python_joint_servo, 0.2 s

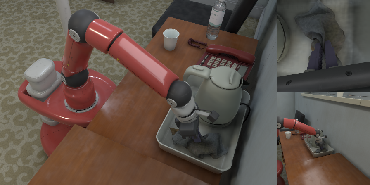R joints 26 22 18 93 3 44 156, 643 -86 56, 40 8 -91, 21 -98 0, 9. Torso joints 151. Camera 654 -572 797, -29 59 -75, 90 44 0
arm.servo_j([0.452, 0.386, 0.318, 1.615, 0.053, 0.765, 2.715])
arm.gripper.move(0.009)
torso.move(0.151)

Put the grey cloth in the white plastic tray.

arm.servo_j([0.476, 0.411, 0.348, 1.651, 0.034, 0.712, 2.713])
arm.gripper.move(0.004)
